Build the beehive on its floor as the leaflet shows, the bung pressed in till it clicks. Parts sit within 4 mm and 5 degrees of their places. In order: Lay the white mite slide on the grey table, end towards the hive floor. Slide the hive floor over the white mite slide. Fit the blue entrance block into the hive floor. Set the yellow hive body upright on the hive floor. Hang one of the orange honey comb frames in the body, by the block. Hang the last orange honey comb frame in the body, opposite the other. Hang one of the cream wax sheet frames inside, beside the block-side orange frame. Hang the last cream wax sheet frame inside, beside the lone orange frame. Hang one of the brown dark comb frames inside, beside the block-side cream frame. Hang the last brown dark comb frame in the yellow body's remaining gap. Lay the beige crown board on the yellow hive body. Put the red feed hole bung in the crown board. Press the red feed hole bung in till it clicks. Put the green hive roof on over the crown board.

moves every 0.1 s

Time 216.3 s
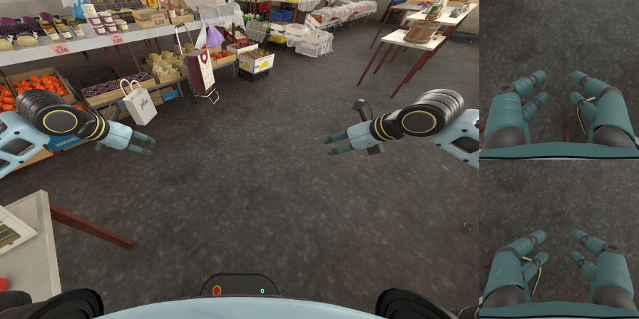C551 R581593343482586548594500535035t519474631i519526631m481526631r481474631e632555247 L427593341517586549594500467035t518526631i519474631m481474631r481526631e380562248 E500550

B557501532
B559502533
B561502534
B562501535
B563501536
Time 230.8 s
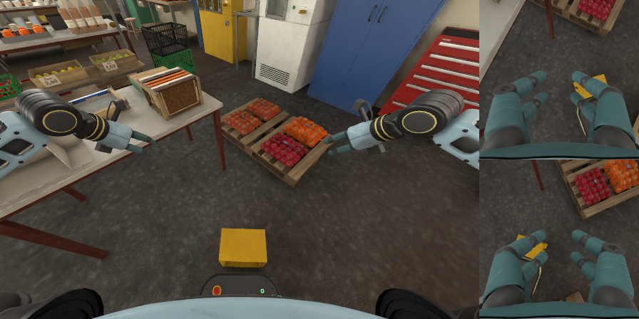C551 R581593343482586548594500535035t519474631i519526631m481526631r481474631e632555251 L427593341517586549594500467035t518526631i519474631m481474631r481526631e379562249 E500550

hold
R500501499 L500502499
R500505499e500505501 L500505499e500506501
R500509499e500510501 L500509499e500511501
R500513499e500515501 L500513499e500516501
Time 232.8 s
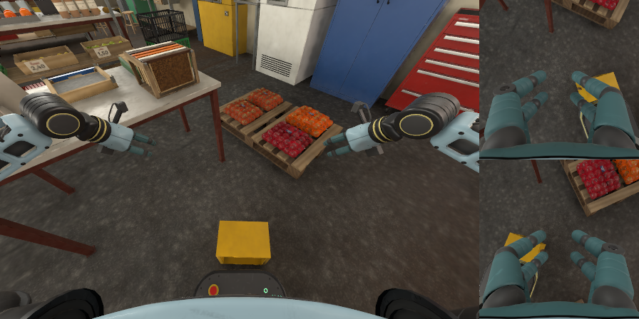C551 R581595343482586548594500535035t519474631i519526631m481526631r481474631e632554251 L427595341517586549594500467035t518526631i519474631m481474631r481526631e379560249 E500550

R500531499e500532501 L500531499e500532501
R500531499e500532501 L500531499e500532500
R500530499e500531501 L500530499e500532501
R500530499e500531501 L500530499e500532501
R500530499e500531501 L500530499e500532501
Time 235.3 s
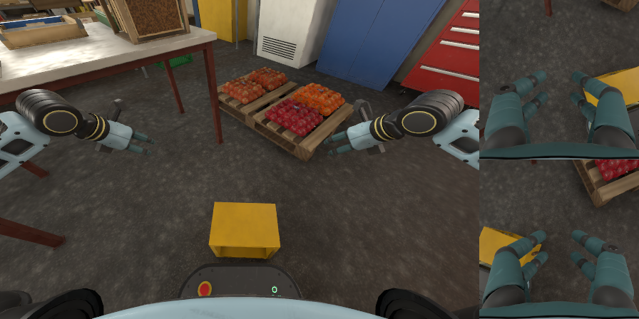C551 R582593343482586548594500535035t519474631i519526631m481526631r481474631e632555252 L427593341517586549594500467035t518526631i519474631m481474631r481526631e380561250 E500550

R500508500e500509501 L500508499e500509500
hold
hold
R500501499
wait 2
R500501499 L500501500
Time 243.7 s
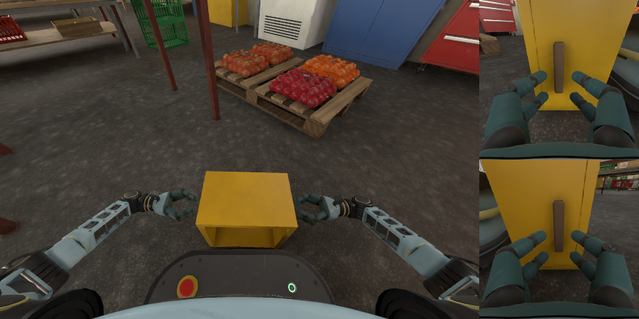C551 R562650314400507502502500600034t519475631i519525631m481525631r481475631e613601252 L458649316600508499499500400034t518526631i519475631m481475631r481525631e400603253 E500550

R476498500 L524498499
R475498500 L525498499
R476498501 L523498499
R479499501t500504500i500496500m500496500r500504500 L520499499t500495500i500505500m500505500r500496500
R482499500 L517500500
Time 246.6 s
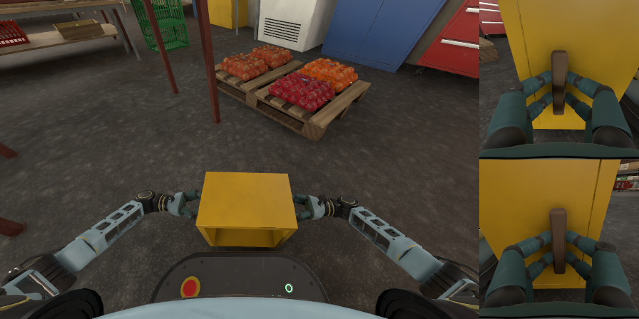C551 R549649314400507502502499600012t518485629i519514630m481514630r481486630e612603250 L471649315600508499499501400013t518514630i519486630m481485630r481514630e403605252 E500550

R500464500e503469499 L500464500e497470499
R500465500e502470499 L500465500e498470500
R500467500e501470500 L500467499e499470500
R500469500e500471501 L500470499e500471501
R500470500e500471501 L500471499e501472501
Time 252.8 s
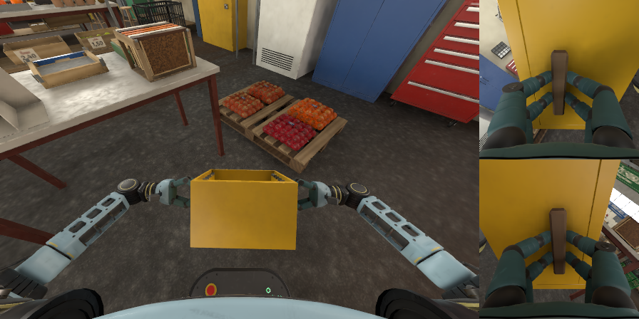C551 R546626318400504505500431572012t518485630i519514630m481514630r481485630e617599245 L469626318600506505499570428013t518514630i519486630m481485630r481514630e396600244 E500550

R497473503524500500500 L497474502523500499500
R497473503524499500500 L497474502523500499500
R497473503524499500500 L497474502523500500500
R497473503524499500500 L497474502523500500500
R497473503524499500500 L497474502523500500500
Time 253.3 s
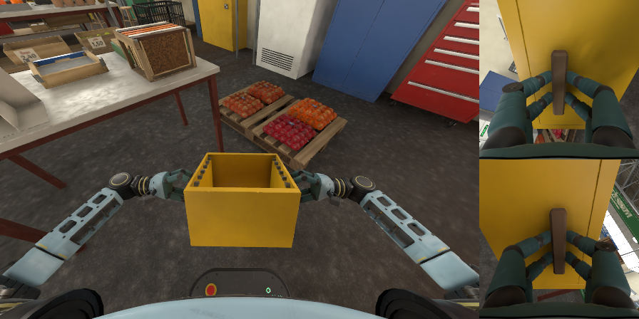C551 R545616320400503506500411545012t518485629i519514630m481514630r481485630e617599244 L467616319600504507499589455012t518514630i519486630m481486630r481514630e395599242 E500550

R497473503523499500500 L497474502523500499500
R497473503524499500500 L497474502523500499500
R497474503523500500500e499501503 L497474501523500499500e499500499
R497475503522500500500e499501503 L497476501522500500500e499499499
R498479502519500500500r500547456e499500503 L498479501518500500500t500466477m500548457r500453452
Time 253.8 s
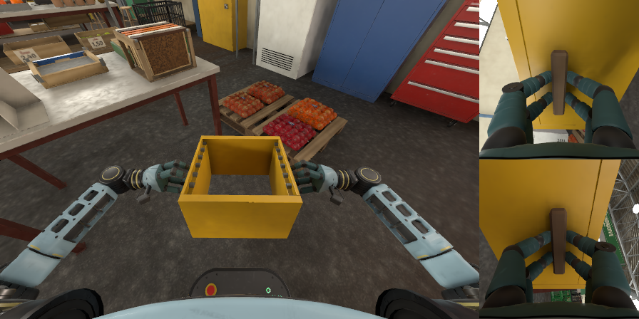C551 R543607321400501506500401515012t518485629i519514630m481514630r481485630e616599244 L466606320600501508500599485013t518514630i519486630m481486630r481514630e395600241 E500550

R498483501515499500500 L498483501514500500500
R499488500 L499489500509500499500
hold
R500496499502500500500
hold
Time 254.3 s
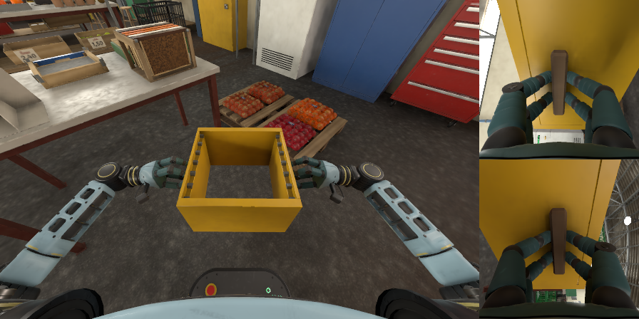C551 R543603322400500506500400502012t518485629i519514630m481514630r481485630e616600244 L466603321600500508500600498013t518514630i519486630m481486630r481514630e395600241 E500550

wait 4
R500498498 L501498498
hold
L501498498501500500500
hold
hold
hold
R499497498 L500497499
R499495498 L500495499
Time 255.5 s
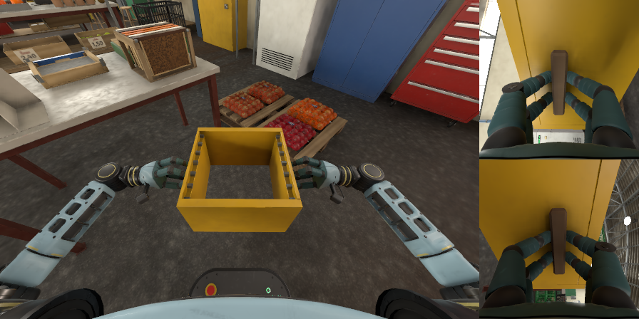C551 R543603322400500506500400502012t518485629i519514630m481514630r481485630e616600244 L466603321600500508500600499013t518514630i519486630m481486630r481514630e395600241 E500550

R499491498e501493501 L500491499e499492502
R500487499e500488501 L501487499e499487501
R500482499e500483501 L501482499e499482501
R500479499e499480501 L501479499e500480501
R499474499e500476501 L500474499e500476501
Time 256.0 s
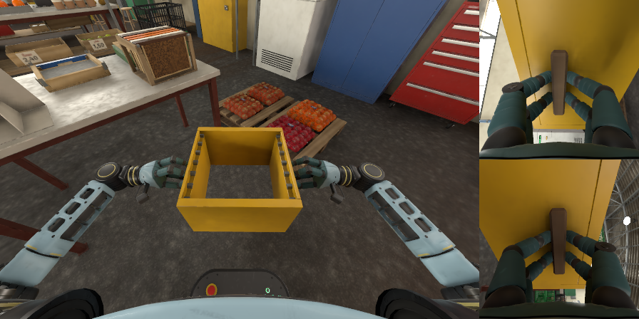C551 R543603322400500506500400502012t518485629i519514630m481514630r481485630e616600244 L466603321600500508500600499013t518514630i519486630m481486630r481514630e395601241 E500550

R499470498e500473501 L500470499e500473501
R499466498e500471501 L500466499e499471501
R500464498e501470501 L501464498e499470501
R500465499t500533479i500454459r500547455e501471502 L501465498e499471501
R500468499e500472502 L501468499e500472501
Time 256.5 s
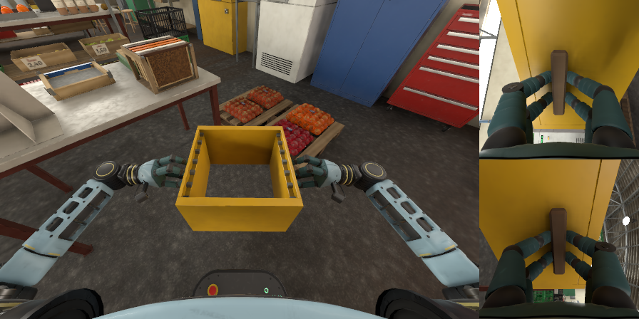C551 R543601322400500506500400502012t518485629i519514630m481514630r481485630e616600244 L466601321600500508500600499013t518514630i519486630m481486630r481514630e394600241 E500550

R499470499e499473502 L500470499e500473501
R499471499e499473501 L500471499e501473501
R499470498e500472501 L500470499e500472501
R500470498e500472501 L501469498e500472501
R500470498e500472501 L501470498e500472501
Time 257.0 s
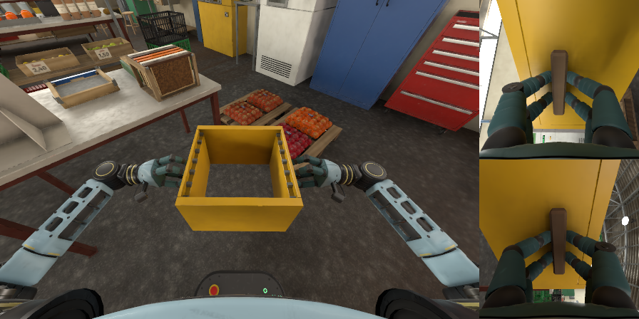C551 R543601322400500506500400502012t518485629i519514630m481514630r481485630e616600244 L466601321600500508500600499013t518514630i519486630m481486630r481514630e394600241 E500550

R500470498e500472502 L501470498e500472501
R499470499e500472502 L500471499t500466478m500548458r500453451e501473501
R499471499e499473502 L500471499e501473501
R499470499e499472502 L500470499e501472501
R500470498e499472501 L501470499e500471501
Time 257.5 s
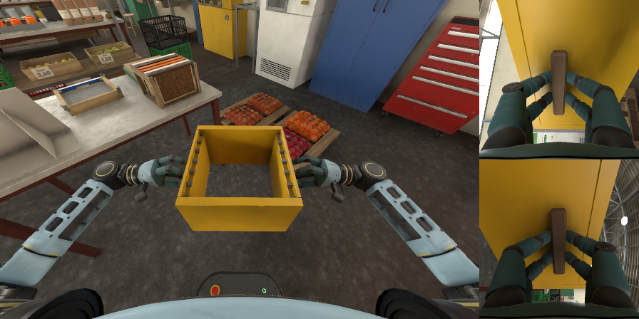C551 R543601322400500506500400502012t518485629i519514630m481514630r481485630e616600244 L466601321600500508500600499013t518514630i519486630m481486630r481514630e394600241 E500550

R500470498e500471501 L501470498e500471501
R500469498e500471501 L501469498e500472501
R499469498e500472502 L500469498e500472501
R499469498e500472502 L500469499e500473501
R499470498e499473502 L500470499e500473501
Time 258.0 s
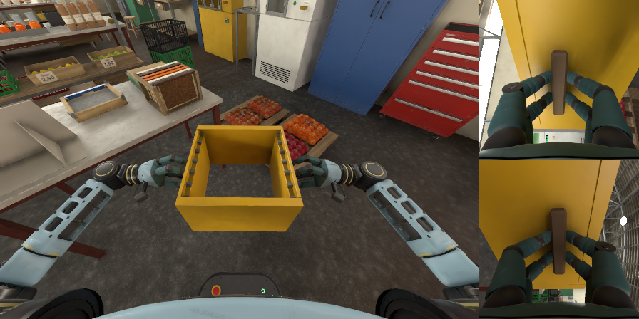C551 R543601322400500506500400502012t518485629i519514630m481514630r481485630e617600244 L466601321600500508500600499013t518514630i519486630m481486630r481514630e394600241 E500550

R500471498e499473502 L501471499e501473501
R500472498e499473502 L501471498e501473501
R500472498e499473502 L501472498e501473501
R499470498e500472502 L500470498e500472501
R499470498e500472502 L500470498e500472501
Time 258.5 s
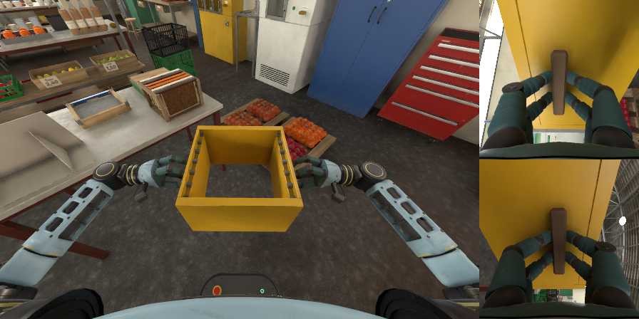C551 R543601322400500506500400502012t518485629i519514630m481514630r481485630e616599244 L466601321600500508500600499013t518514630i519486630m481486630r481514630e394599241 E500550

R499469499e500472502 L500469498e500472501
R500471499e499473502 L501471498e501473501
R500470498e499472502 L501470499e501473501
R500470498e499472501 L501470499e501472501
R499468498e500471501 L500468499e500471501
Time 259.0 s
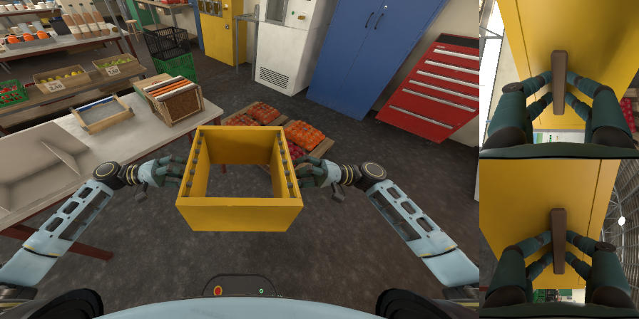C551 R543601322400500506500400502012t518485629i519514630m481514630r481485630e616599244 L466601321600500508500600499013t518514630i519486630m481486630r481514630e394599241 E500550

R499469498e500471502 L500469498e500471501
R499469498e500471502 L500469498e500471501
R500470498e500472502 L501470498e500472501
R500470498e499473502 L501471498e500473501
R500471498e499473502 L501471498e500473501
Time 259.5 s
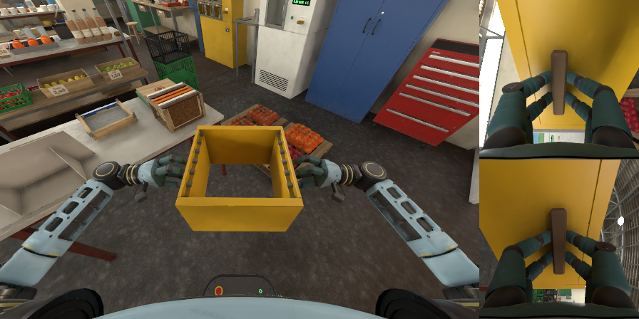C551 R543601322400500506500400502012t518485629i519514630m481514630r481485630e616600244 L466601321600500508500600499013t518514630i519486630m481486630r481514630e394600241 E500550

R499471498e499473502 L500471498e501473501
R499471498e499472502 L500470498e501472501
R499471498e499472502 L500471498t500466479r500453450e501472501
R500474498e499472502 L501474498e501473501
R500477498e499475502 L501478498e502476501
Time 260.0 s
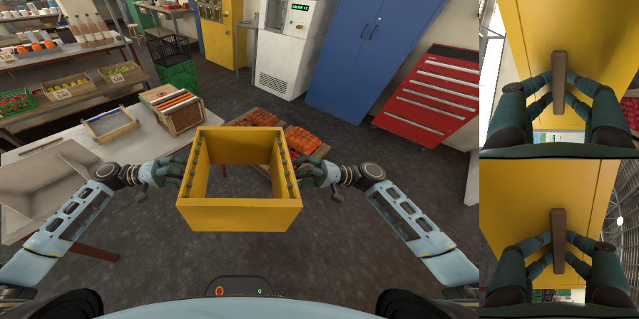C551 R543602322400500506500400502012t518485629i519514630m481514630r481485630e616599244 L466602321600500508500600499013t518514630i519486630m481486630r481514630e395599241 E500550

R500482498e499481501 L501482498e501481501
R499486498e499487501 L500486498e501487501
R499490498r499547454 L500490498
hold
hold
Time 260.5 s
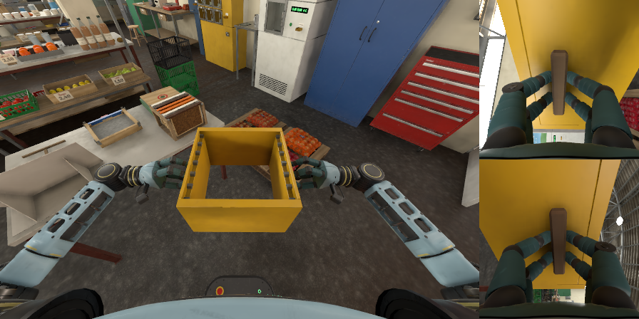C551 R543603322400500506500400502012t518485629i519514630m481514630r481485630e616600244 L466603321600500508500600499013t518514630i519486630m481486630r481514630e395600241 E500550

hold
hold
hold
B500503502
B500508504
L499498498500500500500 B501513507
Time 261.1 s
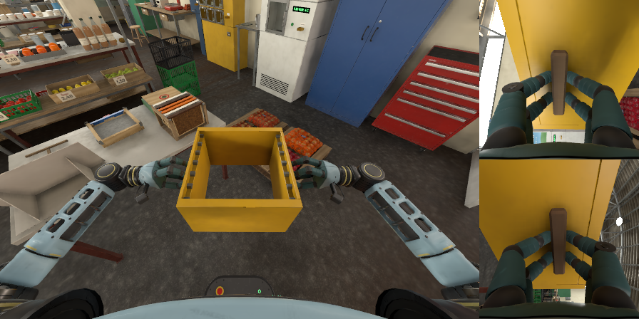C551 R543603322400500506500400502012t518485629i519514630m481514630r481485630e615600244 L465602321600500508500600499013t518514630i519486630m481486630r481514630e394600241 E500550

B502518510
L497498499 B502523513
B502527516
B502531519
B502536521
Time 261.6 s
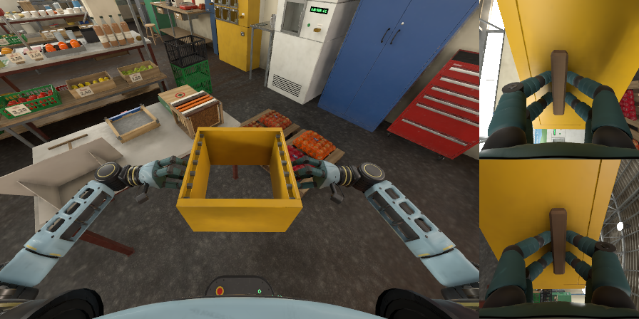C551 R543603322400500506500400502012t518485629i519514630m481514630r481485630e618600242 L466602321600500508500600498013t518514630i519486630m481486630r481514630e396600241 E500550

B502541523
B502545526
B502549529
B503552531
B503555532
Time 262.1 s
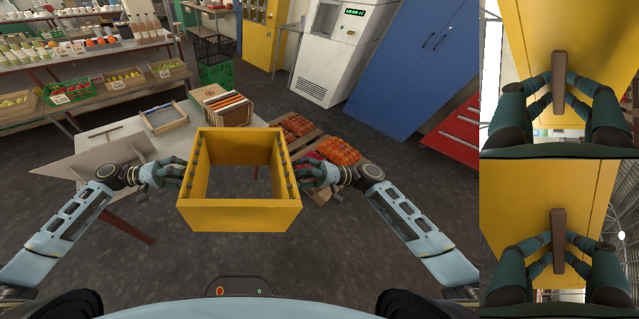C551 R543602322400500506500400502012t518485629i519514630m481514630r481485630e616600244 L466602321600500508500600498013t518514630i519486630m481486630r481514630e394600241 E500550

Lm501548459r500453449 B503558534
R499498497 B503561535
B503564537
B503566538
B503568539
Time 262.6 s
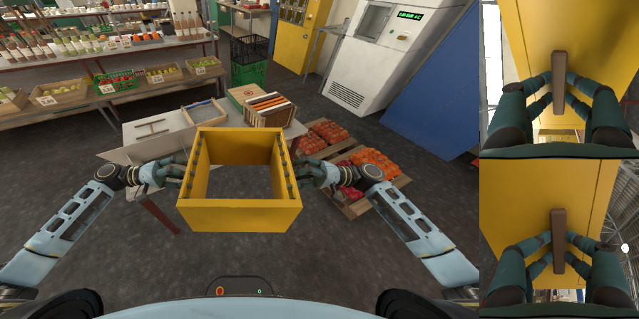C551 R543603321400500506500400502012t518485629i519514630m481514630r481485630e616599243 L466602320600500508500600498013t518514630i519486630m481486630r481514630e394600241 E500550

B503569540
B502570541
B502570541
B503571541
B503571541
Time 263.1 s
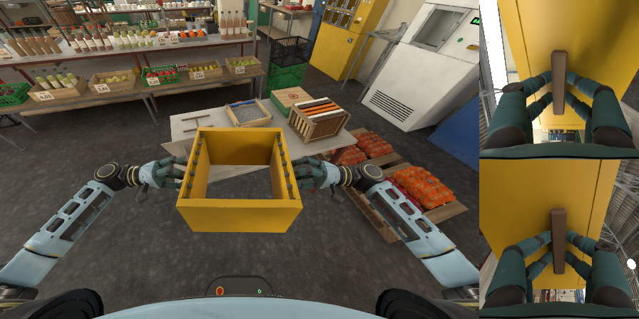C551 R543602321400500506500400502012t518485629i519514630m481514630r481485630e616599243 L466602320600500508500600498013t518514630i519486630m481486630r481514630e395599241 E500550

B503571541
B503570541
B503569540
B503567539
B503565538
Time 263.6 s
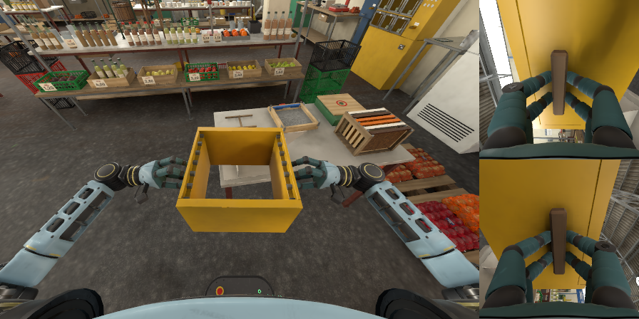C551 R543602321400500506500400502012t518485629i519514630m481514630r481485630e617599243 L466602320600500508500600498013t518514630i519486630m481486630r481514630e395599240 E500550

B503564537
B503562536
Rt501533480i499454460m499453454r499548453 L501498498 B502558534
B502555532
B503552530
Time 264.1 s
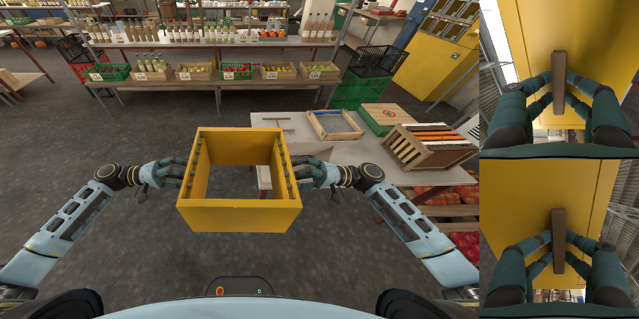C551 R543602321400500506500400502012t519485630i519514630m481514630r481485630e620599242 L466602320600500508500600498013t518514630i519486630m481486630r481514630e398599242 E500550

B503548528
B502544526
B502541524
B502537521
B502532518
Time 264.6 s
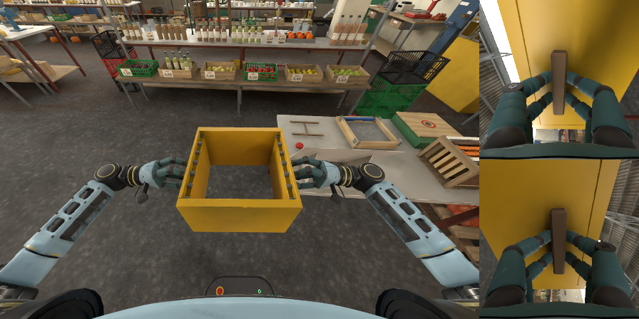C551 R543602321400500506500400501012t519485630i519514630m481514630r481485630e619599243 L466602321600500508500600498013t518514630i519486630m481486630r481514630e397600241 E500550

B502527516
B502522513
Lt500467480r500453448 B501517510
B501512507
B501508505
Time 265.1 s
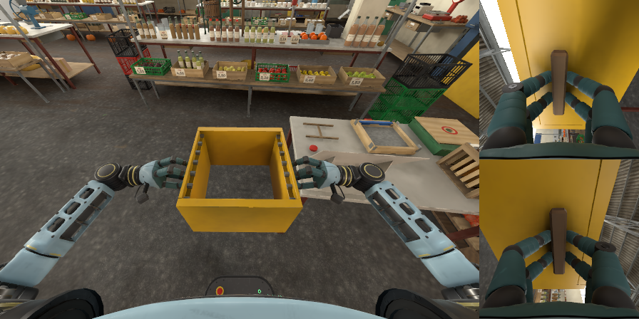C551 R543602322400500506500400501012t519485630i519514630m481514630r481485630e617600243 L466602321600500508500600498013t518514630i519486630m481486630r481514630e396600241 E500550

hold
B503501500
B507501499
B513503499
B519505499
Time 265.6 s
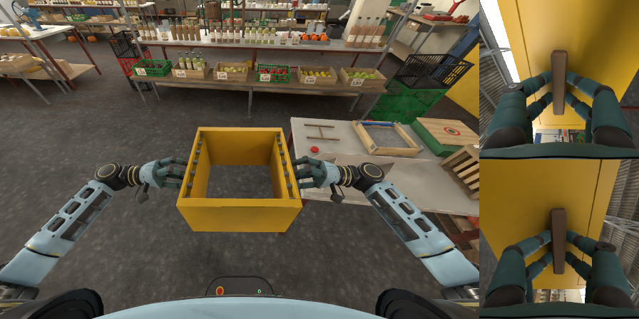C551 R543602322400500506500400501012t519485630i519514630m481514630r481485630e616600244 L466602321600500508500600499013t518514630i519486630m481486630r481514630e394600241 E500550

B524507499
B528509499
B533510499
B538510499
B542511499
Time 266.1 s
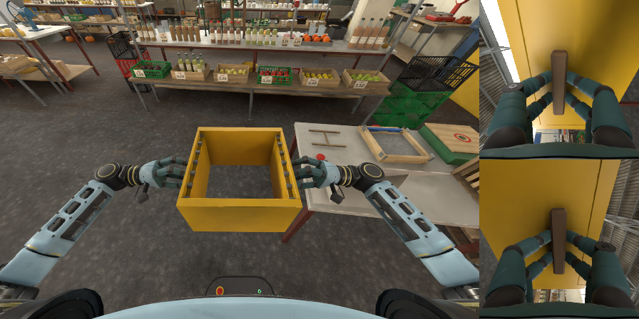C551 R543602322400500506500400501012t519485630i519514630m481514630r481485630e616600245 L466602321600500508500600498013t518514630i519486630m481486630r481514630e395600242 E500550

B545512498
B548513498
B552514498
B555515498
B557516498
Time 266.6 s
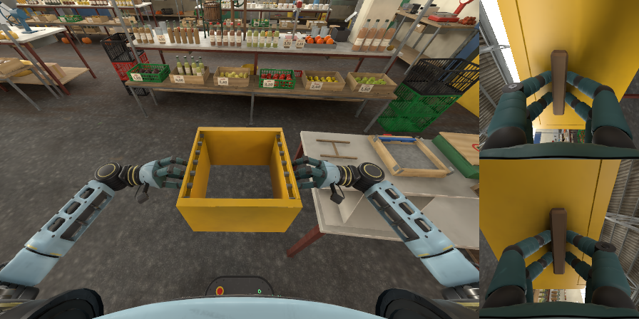C551 R543602322400500506500400501012t519485630i519514630m481514630r481485630e617600241 L466602321600500508500600498013t518514630i519486630m481486630r481514630e396600238 E500550

B559517498
B561517497
B562517497
B563517498
B563517498
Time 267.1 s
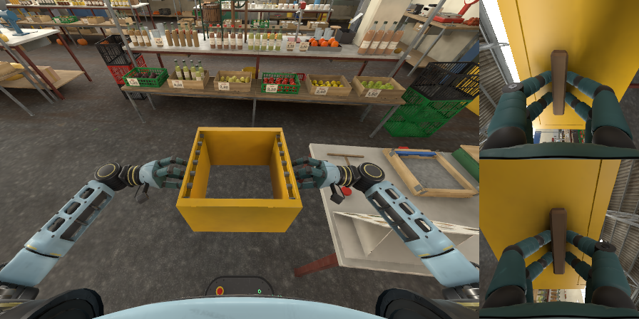C551 R543602322400500506500400501012t519485630i519514630m481514630r481485630e617600240 L466602321600500508500600498013t518514630i519486630m481486630r481514630e396600238 E500550

B563517498
B563517497
B562517497
B560516498
Li501548456m501548460r500453447 B557516498
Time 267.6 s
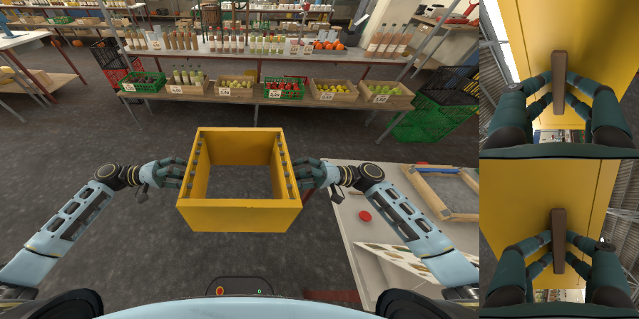C551 R543603321400500506500400502012t519485630i519514630m481514630r481485630e616599243 L466602321600500508500600498013t518514630i519486630m481486630r481514630e395600241 E500550

B555515498
B553515498
B550514498
B546513498
B542511498
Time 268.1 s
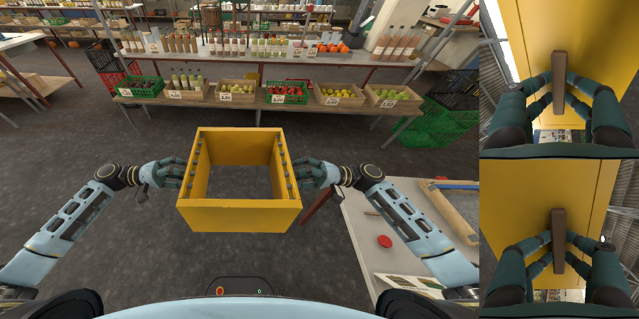C551 R543603321400500506500400502012t519485630i519514630m481514630r481485630e616599243 L466602320600500508500600498013t518514630i519486630m481485630r481514630e395599240 E500550

Rt499533480r500548452 B539510499
B535509499
B530508499
B524507499
B519506499
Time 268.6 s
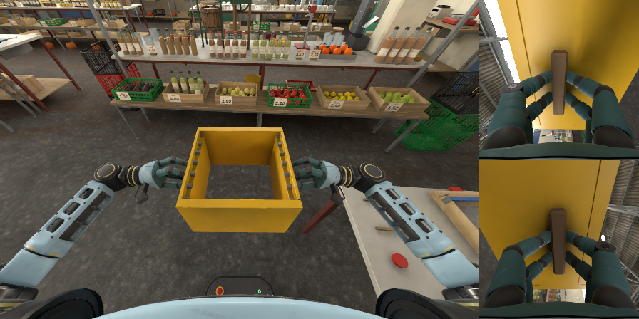C551 R543603321400500506500400502012t518485630i519514630m481514630r481485630e617599241 L466602320600500508500600498013t518514630i519486630m481485630r481514630e395599239 E500550

B515504499
B510503500
hold
B502501498
B505501495
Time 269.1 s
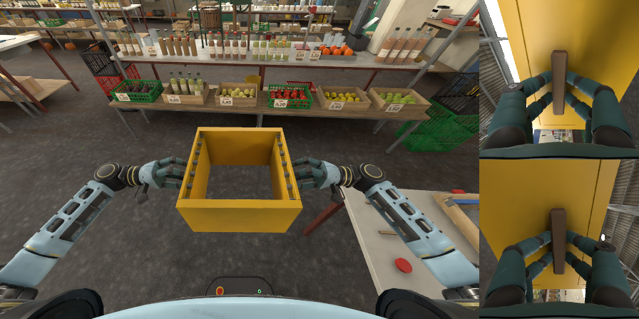C551 R543602321400500506500400501012t518485630i519514630m481514630r481485630e616599244 L466602320600500508500600499013t518514630i519486630m481485630r481514630e395600240 E500550

B511502492
B516504489
B521505485
B525506481
B529507477
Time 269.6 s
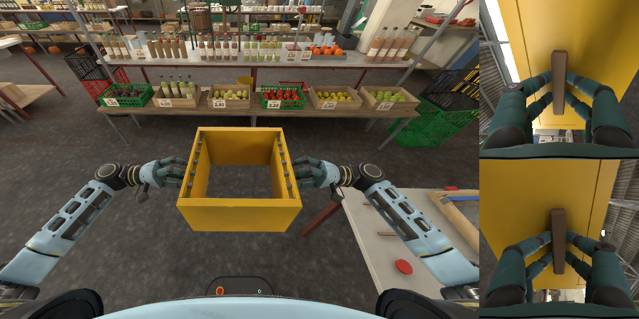C551 R543603322400500506500400502012t518485630i519514630m481514630r481485630e616600243 L466603321600500508500600498013t518514630i519486630m481485630r481514630e395600239 E500550

B533508474
B538509471
B542510469
B545511466
B548511463
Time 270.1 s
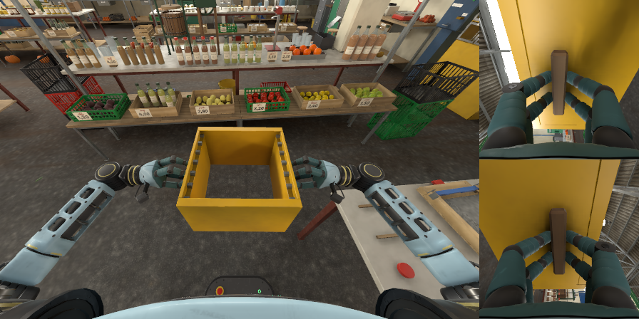C551 R543603322400500506500400502012t518485630i519514630m481514630r481485630e617600243 L466602321600500508500600498013t518514630i519486630m481485630r481514630e395600237 E500550

B551511460
B554512458
B557513457
B559513455
B561513454
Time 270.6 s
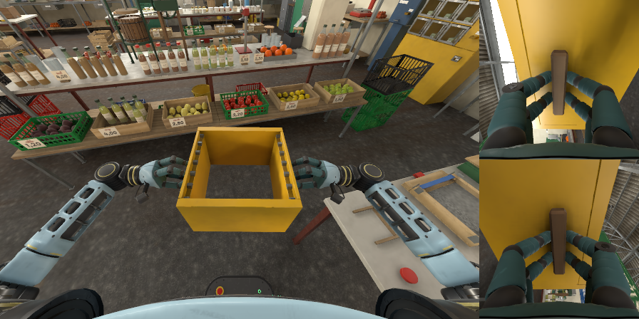C551 R543602322400500506500400502012t518485630i519514630m481514630r481485630e617600243 L466602321600500508500600498013t518514630i519486630m481485630r481514630e396600236 E500550

B562513453
B563514452
B564514451
B564514451
B564514451
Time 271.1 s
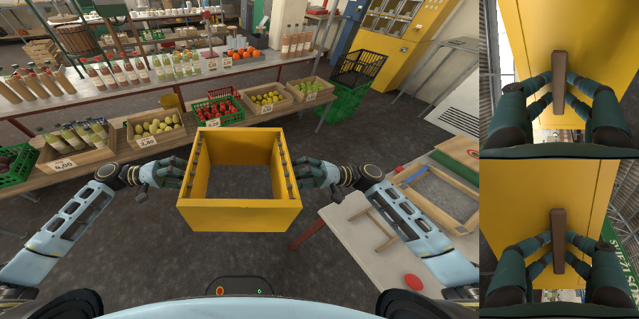C551 R543602322400500506500400502012t518485630i519514630m481514630r481485630e617599242 L466602321600500508500600498013t518514630i519486630m481485630r481514630e396600236 E500550

B563514452
B563513452
B562513453
B560513454
B558513456
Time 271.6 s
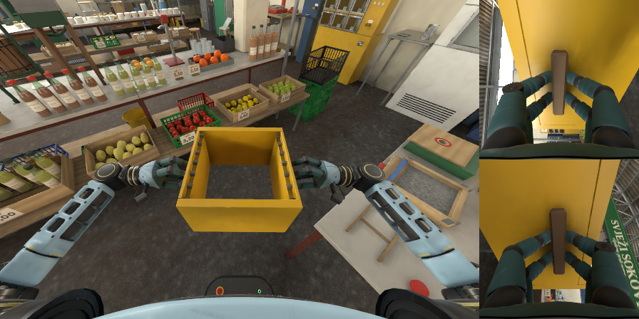C551 R543603321400500506500400502012t518485630i519514630m481514630r481485630e617599242 L466602321600500508500600498013t518514630i519486630m481485630r481514630e396600236 E500550

Lt500468481i501548455 B556512457
B553512459
B550512461
B547511464
B544510467
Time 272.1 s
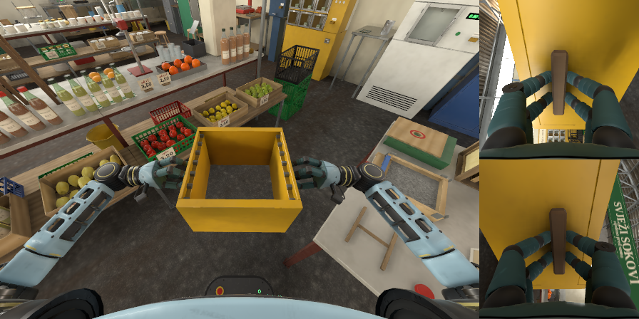C551 R543602321400500506500400502012t518485630i519514630m481514630r481485630e617599242 L466602320600500508500600498013t518514630i519486630m481485630r481514630e395600237 E500550

B540509470
Rt501533480i500454461r500547451 B536509472
B532508475
B528507478
B524505482
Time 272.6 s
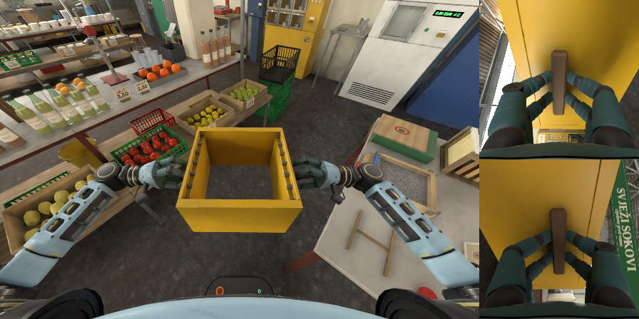C551 R543602321400500506500400502012t519485630i519514630m481514630r481485630e616599243 L466602320600500508500600498013t518514630i519486630m481485630r481514630e395599240 E500550

B519504486
B514504490
B509503493
hold
B503501497
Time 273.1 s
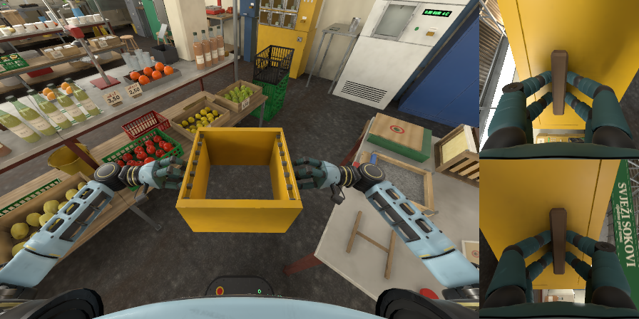C551 R543602321400500506500400501012t519485630i519514630m481514630r481485630e617599243 L466602320600500508500600498013t518514630i519486630m481485630r481514630e395599240 E500550

B506503492
B512506484
B519509476
B525511469
B530513462
